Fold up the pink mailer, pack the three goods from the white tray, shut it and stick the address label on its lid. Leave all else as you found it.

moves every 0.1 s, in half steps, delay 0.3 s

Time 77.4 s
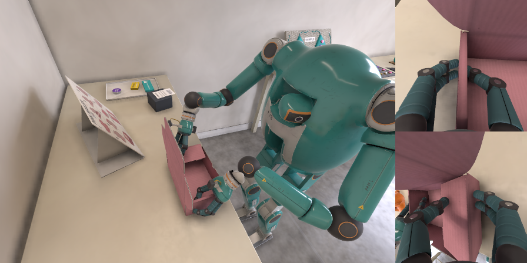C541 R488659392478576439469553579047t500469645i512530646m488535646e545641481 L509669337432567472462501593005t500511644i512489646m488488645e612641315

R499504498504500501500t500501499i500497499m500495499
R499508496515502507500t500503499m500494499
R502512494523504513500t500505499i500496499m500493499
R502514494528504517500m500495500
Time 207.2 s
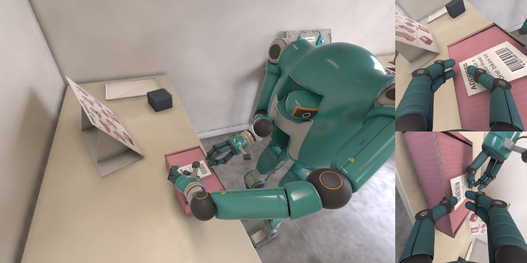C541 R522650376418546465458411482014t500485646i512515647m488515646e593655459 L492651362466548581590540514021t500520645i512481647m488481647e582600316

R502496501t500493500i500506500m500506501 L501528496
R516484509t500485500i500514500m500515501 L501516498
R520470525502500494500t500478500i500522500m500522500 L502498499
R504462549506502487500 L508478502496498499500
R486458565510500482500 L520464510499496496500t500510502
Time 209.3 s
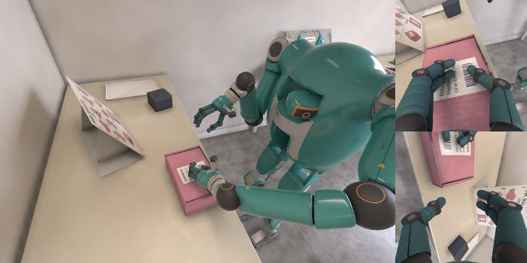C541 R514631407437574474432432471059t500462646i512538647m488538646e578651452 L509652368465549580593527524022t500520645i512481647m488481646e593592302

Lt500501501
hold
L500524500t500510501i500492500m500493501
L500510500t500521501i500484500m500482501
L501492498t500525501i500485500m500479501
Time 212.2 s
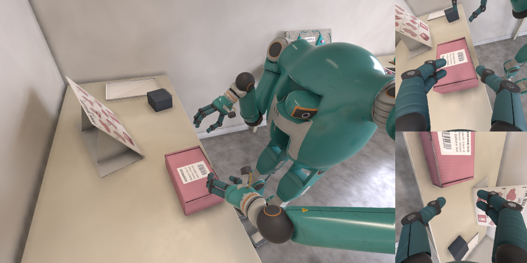C541 R514632407438574474432433471059t500462646i512538647m488538646e578651452 L526630340466550580593526524056t500537646i512465647m488464647e614573287

R500500500
done
